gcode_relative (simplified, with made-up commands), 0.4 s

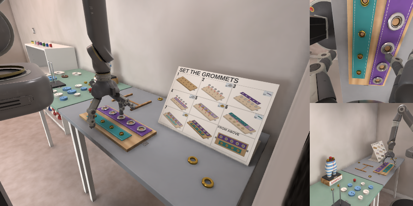R 367 81 68, 0 0 -100, 99 16 0, 130, tips 0 -79 176, 30 123 158, 0 74 178, -30 124 157. Camera 108 -553 435, 59 70 -41, 77 -64 1

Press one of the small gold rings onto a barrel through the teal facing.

G91 G1 X9.2 Y-40.7 Z-0.1 A0.1 B0.0 C4.9 S100.5
M100 (thumb) 0.0 8.4 0.2
M100 (middle) 0.0 -16.1 0.6
